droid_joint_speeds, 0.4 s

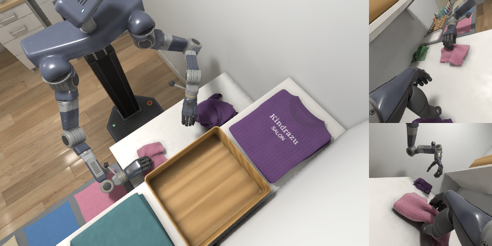R joints 38 43 -58 41 115 -87 -109, 505 -123 40, 1 64 -77, 0 77 64, 40, tips 14 18 125, 21 74 125, 4 74 125, -13 74 122, -28 76 109. L joints 65 57 -74 108 69 -76 -12, 462 190 181, 0 0 -100, -70 71 0, 69, tips 15 -4 124, 21 -88 125, 4 -89 125, -12 -90 122, -28 -91 109. Torso joints 571. Base. Camera 848 -98 1286, -30 22 -93, 59 81 0

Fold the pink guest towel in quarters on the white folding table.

[0.02, 0.01, 0.01, 0.02, 0.00, -0.02, 0.02, 0.48, -0.001, -0.006, 0.000, 0.000, 0.008, 0.000, 0.000, 0.009, 0.000, 0.000, 0.008, 0.000, 0.000, 0.009, 0.000, 0.00, 0.00, 0.00, 0.00, 0.00, 0.00, 0.00, 0.27, 0.000, 0.000, 0.000, 0.000, 0.000, 0.000, 0.000, 0.000, 0.000, 0.000, 0.000, 0.000, 0.000, 0.000, 0.000, 0.000, 0.000, 0.000, 0.000]
